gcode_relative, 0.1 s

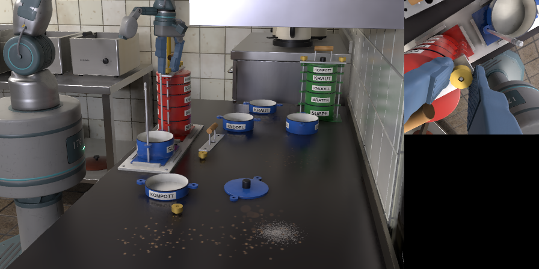R 469 -17 239, -6 -4 -100, -78 -62 7, 24. Base. Camera 770 -1426 505, -12 94 -32, 99 13 0

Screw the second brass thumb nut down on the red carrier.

G91 G1 X-0.4 Y2.6 Z0.0 A0.0 B-0.1 C-12.6 S14.3
